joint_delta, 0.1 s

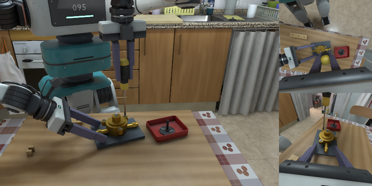R joints 69 56 -100 111 -67 25 -54, 416 -54 43, 13 79 -60, 99 -16 0, 76. L joints 101 21 -86 101 102 -96 -107, 409 45 213, 0 0 -100, 13 99 0, 28. Torso joints 313. Base. Camera 1007 -244 484, -77 45 -45, 50 87 0

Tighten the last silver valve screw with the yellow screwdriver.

R502495487495483498511500 L518499490493515505599472 B500500500
